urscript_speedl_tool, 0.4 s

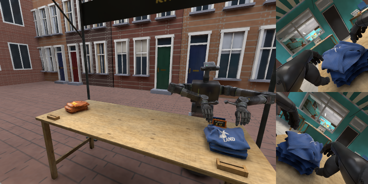R 556 431 903, -11 85 -52, -27 -53 -81, 53, tips 15 14 124, 21 81 125, 4 85 125, -12 83 122, -28 84 109. L 712 417 823, -32 85 -41, 44 52 73, 59, tips 15 -8 125, 21 -82 126, 4 -82 125, -12 -84 122, -27 -84 109. Base. Camera 545, 0 22 98, 100 0 0

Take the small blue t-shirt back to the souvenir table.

speedl(in_tool([-0.001, -0.001, 0.002, 0.00, 0.00, 0.00]), a=5) # right
rq_move(110) # right
set_thumb([0.000, -0.008, 0.000]) # right
set_index([0.000, 0.002, 0.000]) # right
set_middle([0.002, -0.005, 0.000]) # right
set_ring([0.000, 0.000, 0.000]) # right
set_little([0.000, 0.000, 0.000]) # right
speedl(in_tool([-0.001, 0.000, 0.000, 0.02, 0.00, -0.01]), a=5) # left
rq_move(122) # left
set_thumb([0.000, -0.007, 0.000]) # left
set_index([0.000, 0.007, 0.000]) # left
set_middle([0.000, 0.003, 0.000]) # left
set_ring([0.000, 0.003, 0.000]) # left
set_little([0.000, 0.000, 0.000]) # left
set_base([0.000, 0.000, 0.000])
